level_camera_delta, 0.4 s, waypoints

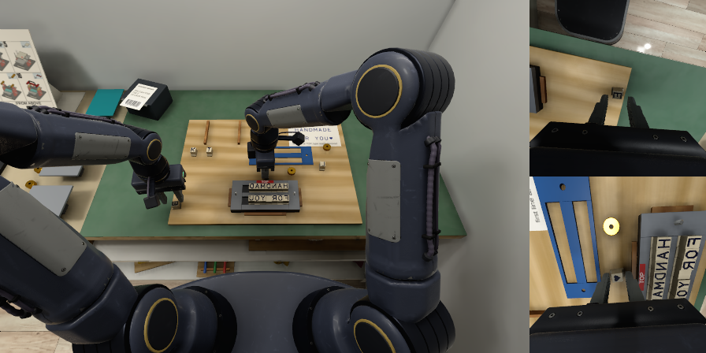R 0 642 431, 0 100 0, 5 0 -100, 26. L -248 620 325, 0 100 0, -99 0 -12, 33. Base. Head 0 58. Camera 1497, 0 84 54, 100 0 0

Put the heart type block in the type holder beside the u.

R500500500500500500474 L501501500500501500500 B500501500 E502500
